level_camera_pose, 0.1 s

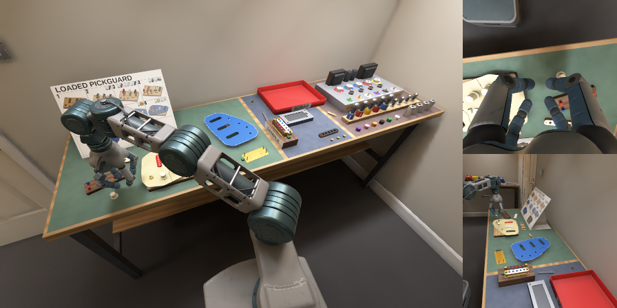R -377 567 418, 0 100 0, -86 0 51, 34, tips 0 -26 157, 28 0 157, 0 26 157, -36 0 157. Base. Head -13 47. Camera 647, 0 73 69, 100 0 0
R406642354500600500414500551034t500500500i500500500m500500500r500500500 B500500500 E500500

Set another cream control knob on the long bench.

R419642359500600499409500541030t500502500i496500499m500496499r502500500
